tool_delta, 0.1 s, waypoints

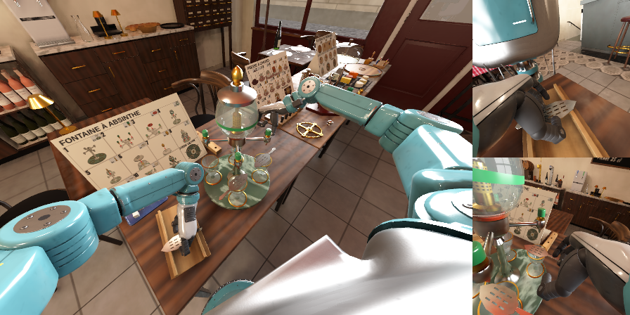R 91 394 489, -33 87 -37, -76 -1 65, 25, tips 16 19 107, 17 75 108, 6 43 74. L -184 546 137, -43 87 -26, -51 1 86, 27, tips 16 -18 106, 16 -76 108, 6 -44 74. Base. Camera 573, 0 74 67, 100 0 0

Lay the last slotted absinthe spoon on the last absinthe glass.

R500500500500500501501t500500499i499500500m500500500 L494500510501500499501t500500500i500500501m500500500 B500500500
